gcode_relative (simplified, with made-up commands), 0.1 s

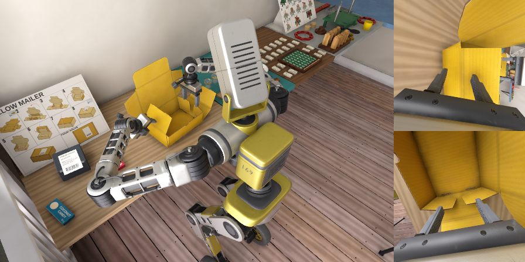R 459 -132 877, 1 0 -100, 100 5 1, 75. L 455 131 879, 29 -67 -68, -19 -74 65, 56. Base. Camera -350 577 1773, 51 -47 -72, -69 -73 -1

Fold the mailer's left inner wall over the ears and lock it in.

T1 G91 G1 X0.1 Y2.0 Z-2.1 A0.0 B0.0 C0.0 S55.1
T2 G91 G1 X0.2 Y-7.0 Z-1.4 A6.2 B0.1 C2.0 S55.7
